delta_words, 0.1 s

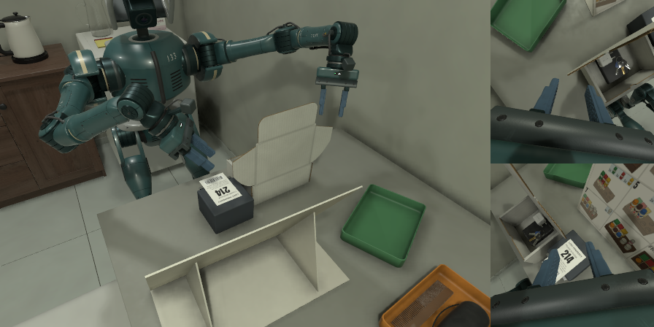R -86 467 615, 68 73 3, 4 0 -100, 44. L 250 455 825, -7 94 -35, -98 0 21, 44. Base. Camera 681, 0 62 79, 100 0 0

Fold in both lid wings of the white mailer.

R right 30 down 22 away 4 ccw 3 tipleft 2 L right 21 down 26 near 11 tipaway 1 cw 6 B500500500
